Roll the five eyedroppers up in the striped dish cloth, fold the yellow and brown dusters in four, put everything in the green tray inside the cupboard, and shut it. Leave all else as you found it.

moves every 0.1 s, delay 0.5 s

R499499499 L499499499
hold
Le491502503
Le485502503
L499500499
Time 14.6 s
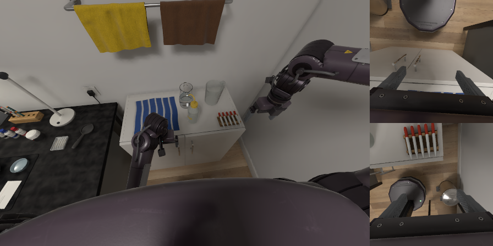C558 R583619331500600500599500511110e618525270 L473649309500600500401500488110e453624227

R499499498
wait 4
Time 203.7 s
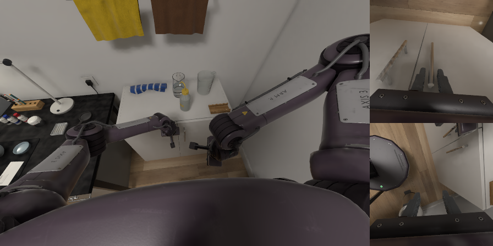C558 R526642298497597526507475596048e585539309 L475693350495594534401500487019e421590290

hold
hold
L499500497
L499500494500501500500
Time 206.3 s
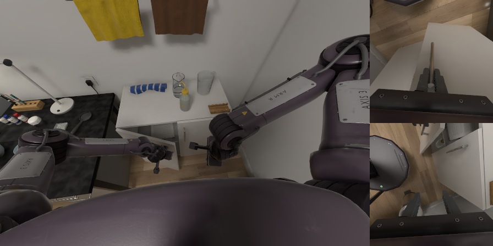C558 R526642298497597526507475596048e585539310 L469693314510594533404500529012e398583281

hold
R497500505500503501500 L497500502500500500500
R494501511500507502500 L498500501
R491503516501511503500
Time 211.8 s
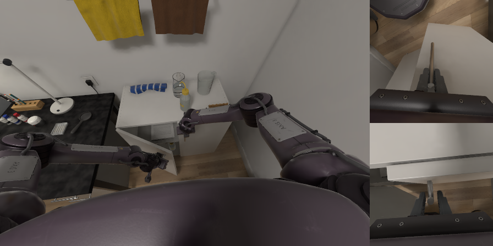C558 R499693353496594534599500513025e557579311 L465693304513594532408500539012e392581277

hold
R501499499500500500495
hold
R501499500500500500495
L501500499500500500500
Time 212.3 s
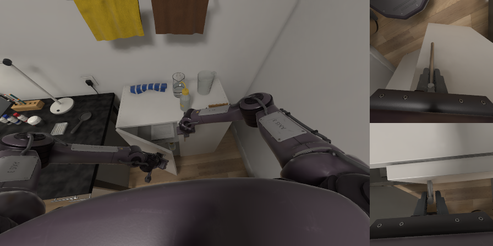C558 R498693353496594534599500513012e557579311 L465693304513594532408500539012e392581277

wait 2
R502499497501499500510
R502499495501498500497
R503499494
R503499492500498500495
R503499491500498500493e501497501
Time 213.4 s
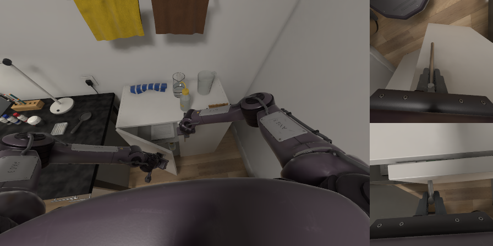C558 R499693351495594534599500515020e559578311 L465693304513594531408500539012e393581277

R509500480500494500500
R511500477500493500500
R513500473500491500500
R517500468500489500500
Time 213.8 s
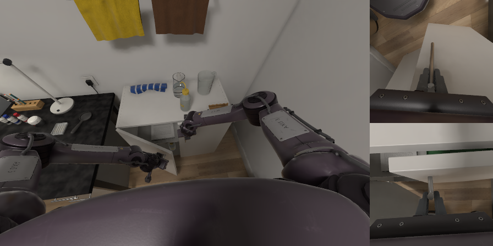C558 R500693348494594533598500519012e560577312 L465693304513594531408500539012e393581277

R520500465499488500500
R523500463499487500500e534502488
R525500464500487500500e539504483
R528500465500486500500e541504478
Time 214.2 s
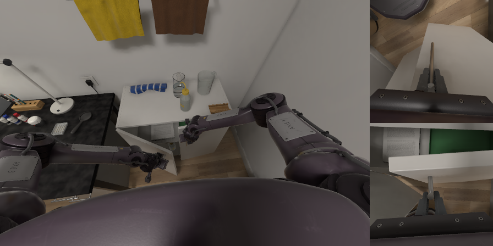C558 R502693340490594533596500528012e568578310 L465693304513594532408500539012e393581277

R529500467500486500500e542504473
R531500468500486500500e541503470
R532500470500487500500e538499469
R534500472499487500500e535495469
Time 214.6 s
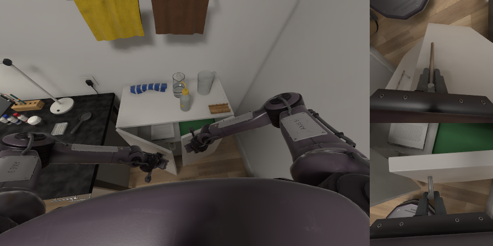C558 R510693325484594531589500546012e580576308 L465693304513594532408500539012e393581277

R535500473500486500500e532493468
R537500475500486500500e531490466
R538500477500486499500e527488467
R539500479500487499500e522485472
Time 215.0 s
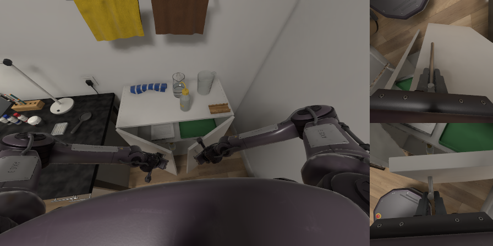C558 R522693310478594527577500564012e598578296 L465693305513594532408500539012e392581277

R540500481500487500500e520483472
R541500484500486500500e517484472
R542500486500486499500e513483478
R542500488500486499500
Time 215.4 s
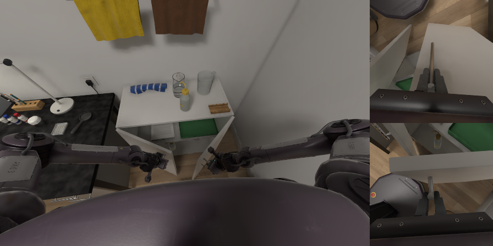C558 R537693298472594521561500579012e613575282 L464693305513594532408500539012e392581277

R543500490500486500500
R543500492500486500500
R543500495500487499500
R542500497500487499500
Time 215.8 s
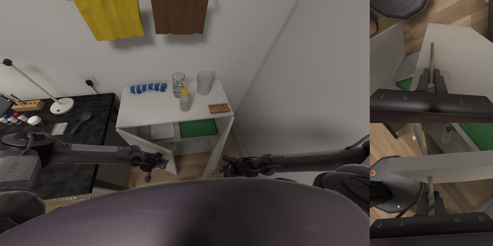C558 R554693289469594515542500591012e622567269 L464693305513594532408500539012e392581277

R541500499500487499500
R536500501500489500500
R533500502500490500500
R529500503500491499500
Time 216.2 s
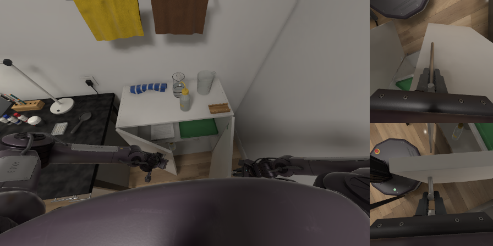C558 R573693285466594508521500598012e626560260 L464693305513594532408500539012e392581277

R525500503500492499500
R523500503500492499500
R521500503500493499500
R517500503500494499500
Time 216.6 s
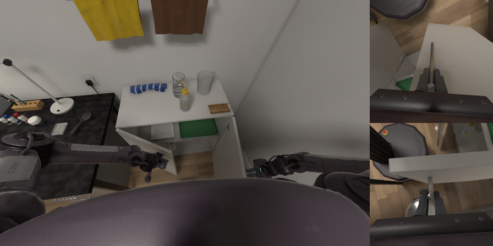C558 R591693284465594501502500600012e627557257 L464693305513594532408500539012e392581277

R513500502500496500500
R507500501500498500500
hold
hold
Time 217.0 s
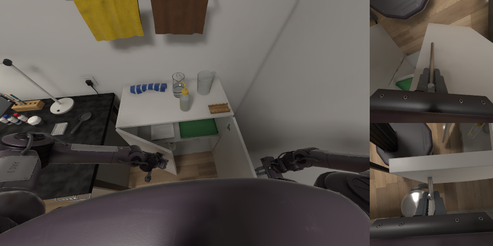C558 R603693286466594496489500599012e626557257 L464693305513594531408500539012e392581277

R499500498500500499510 L505499508500497500500
R499500498500500499522 L510499518500493500500
R500500499500500500500 L513499526501491500500e518507512
R500499499500500500519 L512499528501490500500e520507512
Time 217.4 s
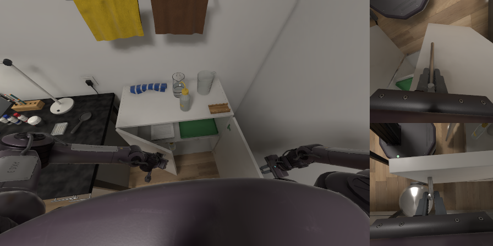C558 R609693287466594494482500598012e626558259 L464693305513594531408500539012e392581277

R499491499 L512499530501490500500e520508511
R499483499 L510499530501490500500e520509510
R499477500 L508499528501490500500e519508509
R499475500 L507499527501491500500e519507508
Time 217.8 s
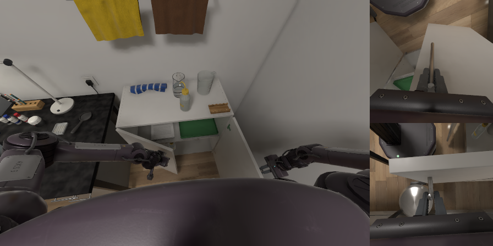C558 R608693288466594494482500598016e626558259 L466693309511594532406500534012e395582279

R499473500 L506499526501491500500e519506507
R498472500500501499500 L504499525501492500500e518505507
R494468502501502497500 L503499521501493500500e516504506
R489463505501503497500e500490473 L502499517501494500500e513503505
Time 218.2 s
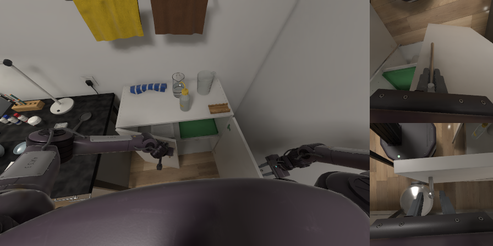C558 R608689287467594494482500598035e627556256 L471693322506594533402500519012e402585283

R484461507500503497500e500494476 L501499514501495500500
R480463509500503497500 L501499513501496500500
R479468510500503497500 L501499513501496500500
R480474509500502497500 L500499512501496500500
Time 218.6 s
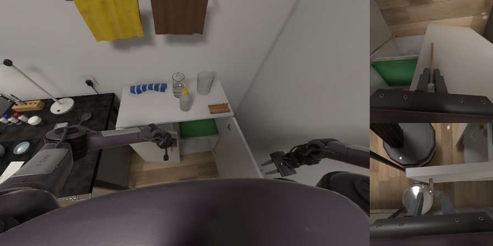C558 R608678288467594494483500598035e628550247 L474693334502594534400500505012e410588286

R487485505 L500499510501497500500
L500499508501498500500
L500499506501498500500
L500499505501498500500
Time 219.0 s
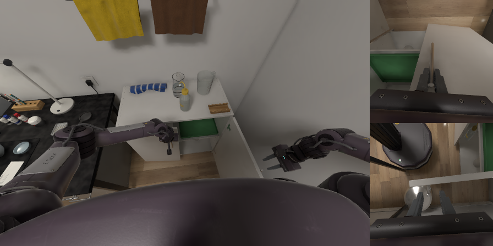C558 R602662291472596497487500599035e628546236 L474693341499594534400500497012e415589288

L500499505501498500500
R499499499 L500499505501498500500
L500499505500498500500
L500499504500498500500
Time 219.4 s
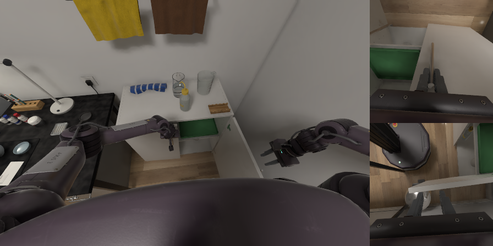C558 R597655293475597497489500599035e628546235 L475693346497594534400500492012e418590289

L500499502
hold
hold
hold
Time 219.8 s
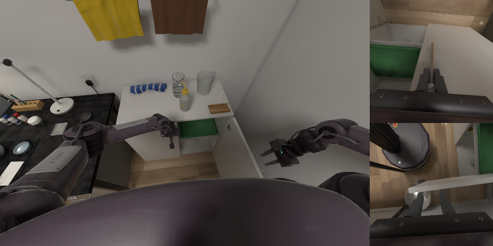C558 R597655293474597497489500599035e628546235 L475693349496594534401500488012e420590289

hold
hold
R498499499
hold
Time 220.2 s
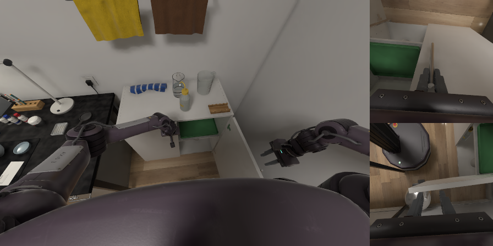C558 R597655294474597497489500599035e628546235 L475693350496594533401500487012e421590290

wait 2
R492496506504500501500 L500499499501500500510
R485492514508500502503 L500499499501500500522
R478489520511499504500
R474487523513499505500 L500497498501500500523
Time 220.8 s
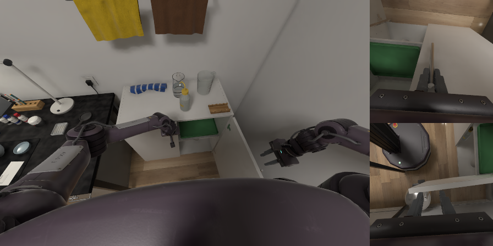C558 R596655294474597497489500599035e628546235 L475693350496594533401500487012e421590290

R472485525515499505500 L500488498
R471484526515499505500 L499478497500500500513e493490504
R470484525515498505500 L499471497
R470485524515498505500 L498469496501502501500
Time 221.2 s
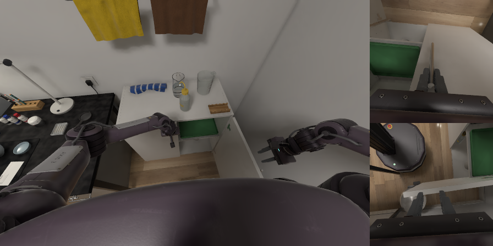C558 R592653298472596504489492599035e627546234 L475693350495594533401500486012e421590290

R471484524515499505500e500506502 L497470496503506504500
R470483524515499505500 L494472497505510507500
R470483523515499505500 L490472496506514508503
R470484522515499505503 L486471496507515508500
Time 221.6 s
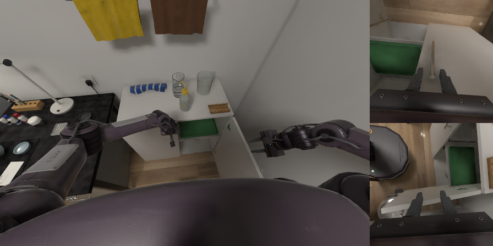C558 R580646310465590524488470595038e627546232 L475686349496594534401500487036e419588290

R470483522515499505500 L483471495507515508500e479478499
R472484520514499504500 L483474495506514508500e480481497
R482490511509499502500 L490484497504508505500e486501491
R494496502503500501500 L497495498e491523484
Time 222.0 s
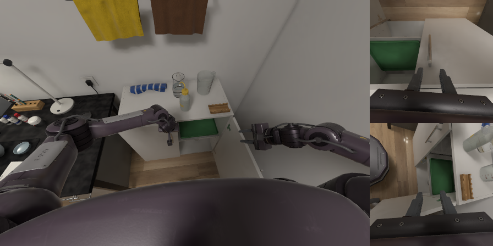C558 R567640321457580543489449585038e627547232 L473673348493592540400494498039e413583291

L499499499500500500500e496531481
R500499499 L499500499e498530480
Le500530479
Le502529479
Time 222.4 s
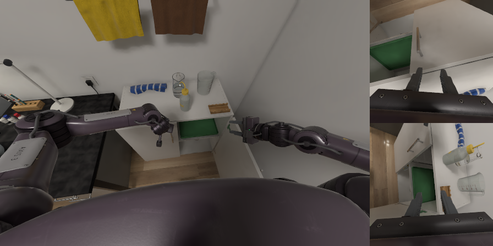C558 R555633330452566557492432572041e628549237 L467662347493586550403481518039e404575290

Le504527479
Le506526479
Le507525478
Le508523478
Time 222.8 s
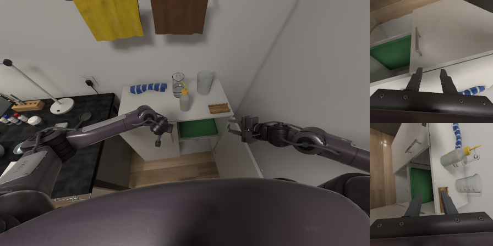C558 R554633331452566558492431572041e628549238 L467661346493586550404481519039e401586282

Le509520479
Le509518479
Le509517480
Le509515482
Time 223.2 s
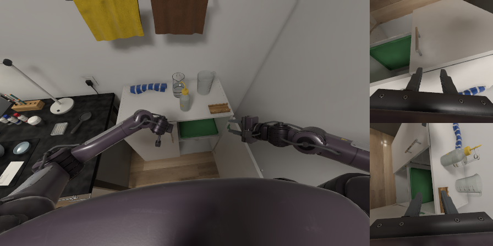C558 R554633331452566558492431572041e628549238 L467661346493586550404481519039e403598272

Le510513483
Le509511484
Le509509486
Le509508487
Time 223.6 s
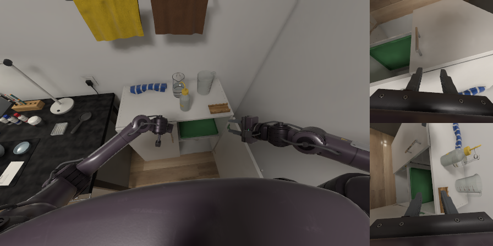C558 R554633331452566558492431572041e628549238 L467661346493586550404481518039e406608262

Le510508488
Le510507489
Le510507490
Le511506492
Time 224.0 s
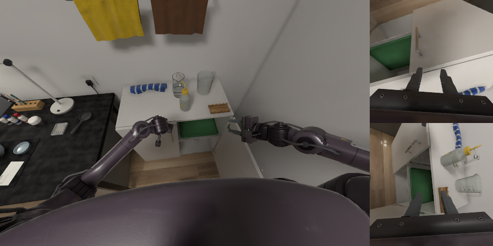C558 R554633331452566558492431572041e628549238 L467661347493586550404481518039e410614254

Le512506493
Le512505494
R490494505505500501500 L494491498502505503500
R478487515511500502500 L486480498505511506500
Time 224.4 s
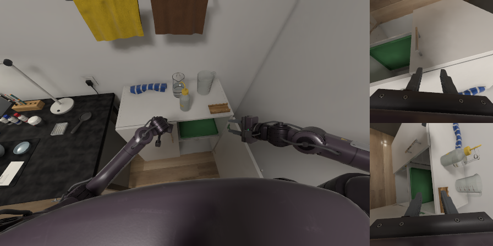C558 R554633331452566558492431572041e628549238 L467661347493586550404481518039e415618248

R470484519515500502500 L482475499508513509500
R469483519516500501500 L483474500510511511500
R470483519516500501500 L485474502511509511500
R471482519516500502500 L485475504511508512500
